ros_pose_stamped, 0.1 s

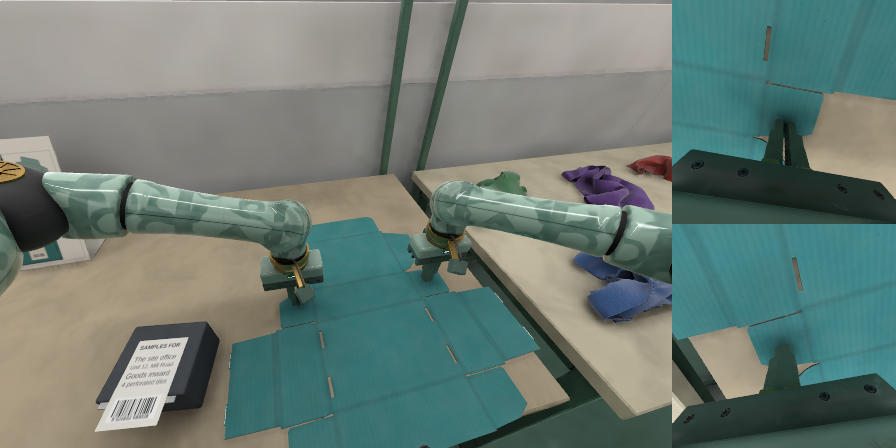R 549 -212 815, 0 0 -100, -19 98 0, 0. L 488 83 815, -1 0 -100, -19 98 0, 5. Base. Head 0 41. Camera 195 1 1281, 76 0 -66, 0 -100 0
right_pose: {position: {x: 0.5494, y: -0.2125, z: 0.8150}, orientation: {x: 0.093, y: -0.996, z: 0.000, w: 0.000}}
right_gripper: {position: 0.0000}
left_pose: {position: {x: 0.4880, y: 0.0832, z: 0.8154}, orientation: {x: 0.094, y: -0.996, z: -0.001, w: 0.003}}
left_gripper: {position: 0.0050}
base: {forward: 0.0000, left: 0.0000, turn_left: 0.000}
head: {pan: 0.001, tilt: 0.714}

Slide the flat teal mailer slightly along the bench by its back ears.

right_pose: {position: {x: 0.5465, y: -0.2128, z: 0.8133}, orientation: {x: 0.094, y: -0.996, z: 0.000, w: 0.002}}
left_pose: {position: {x: 0.4876, y: 0.0825, z: 0.8144}, orientation: {x: 0.094, y: -0.996, z: -0.001, w: 0.001}}
left_gripper: {position: 0.0073}
base: {forward: -0.0001, left: 0.0001, turn_left: 0.000}
head: {pan: -0.002, tilt: 0.715}
